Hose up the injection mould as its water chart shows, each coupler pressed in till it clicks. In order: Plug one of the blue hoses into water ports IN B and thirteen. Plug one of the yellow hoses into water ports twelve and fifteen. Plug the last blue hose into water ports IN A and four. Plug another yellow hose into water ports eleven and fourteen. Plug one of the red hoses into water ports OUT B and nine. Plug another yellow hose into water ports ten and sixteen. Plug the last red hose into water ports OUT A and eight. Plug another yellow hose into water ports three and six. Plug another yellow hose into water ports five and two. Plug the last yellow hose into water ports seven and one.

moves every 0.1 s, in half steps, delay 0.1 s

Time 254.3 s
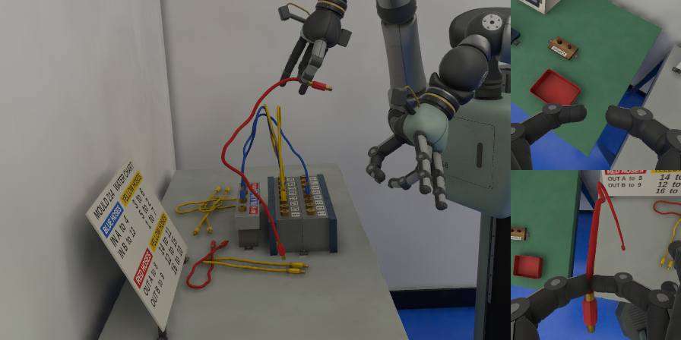C517 R517551555460588476480517596000t500486630i523578645m500503631r477577645e581519636 L542582483438571466452500588017t500518629i523398629m500484630r477397629e657548492

R524486499520456511500
R520490501514464509500e508500496
R514494503510476506500
R506496504504488502500
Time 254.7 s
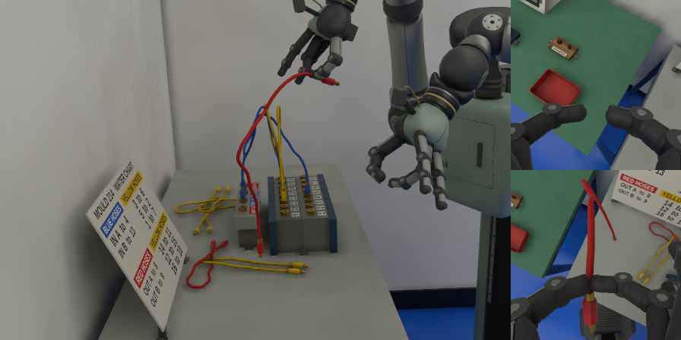C517 R522548555460588476451502587000t500486630i523578645m500502631r477577645e585518636 L542582483438571466452500588017t500518629i523398629m500484630r477397629e657548492

hold
R500498504500500500500
hold
R502498504
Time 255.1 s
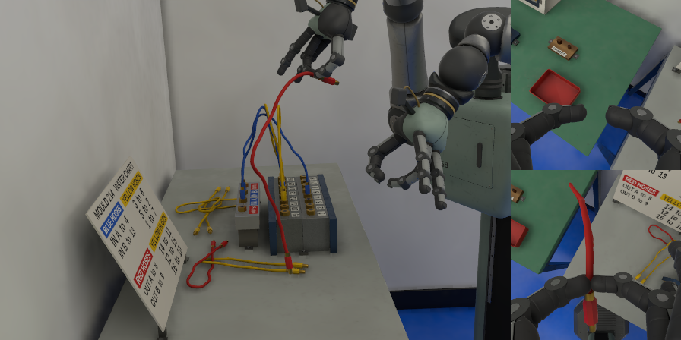C517 R522548555460588476448500585000t500486630i523578645m500502631r477577645e585518635 L542582483438571466452500588017t500518629i523398629m500484630r477397629e657548492

hold
hold
hold
hold
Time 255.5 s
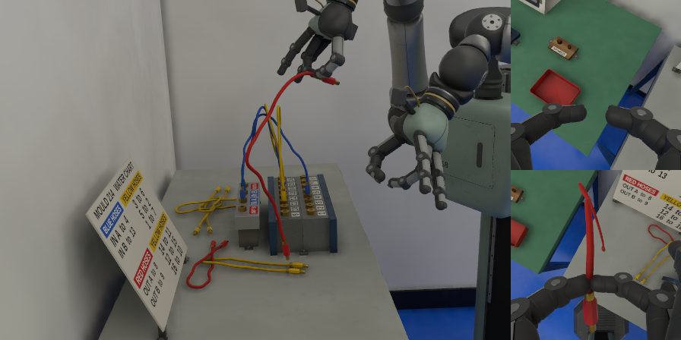C517 R522548555460588476448500585000t500486630i523578645m500502631r477577645e586518635 L542582483438571466452500588017t500518629i523398629m500484630r477397629e657548492

hold
B501506494
B503518481
B506532465
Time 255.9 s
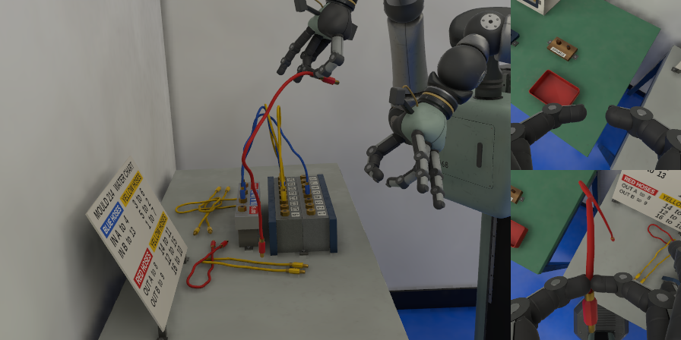C517 R522548556460588476449500586000t500486630i523578645m500502631r477577645e586518635 L541581484437571467454500589017t500518629i523398629m500484630r477397629e657548491

B508543453
B509549447
B510551445
B510547449
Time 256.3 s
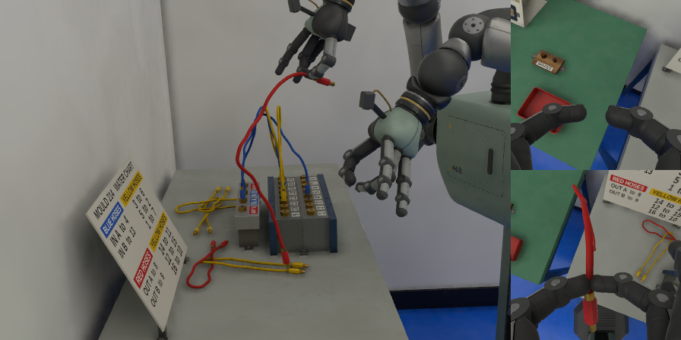C517 R519548554457589482462500592000t500486630i523578645m500503631r477577645e593519625 L527582480433571476467500594017t500518629i523398629m500484630r477397629e644548474

B508538457
B504525471
B502512486
hold
